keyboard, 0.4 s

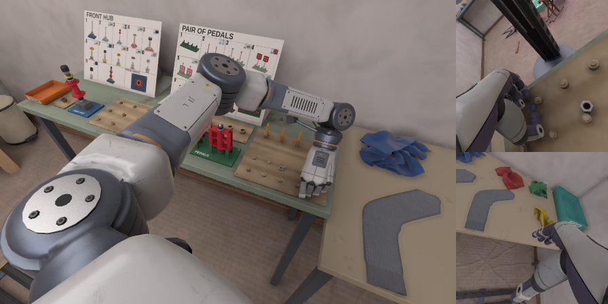R 574 283 -151, 0 100 0, 74 0 68, 96, tips 15 -12 123, 21 106 124, 4 106 125, -13 107 122, -28 104 102. L 219 542 377, 0 100 0, 40 0 92, 14, tips 17 -26 106, 17 -67 107, 6 -44 74, -10 -40 66, -21 -39 59. Base. Head 47 46. Camera 537, 0 72 70, 100 0 0

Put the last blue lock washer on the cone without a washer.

L> x8 thumb 0 -3 0 index 0 6 1
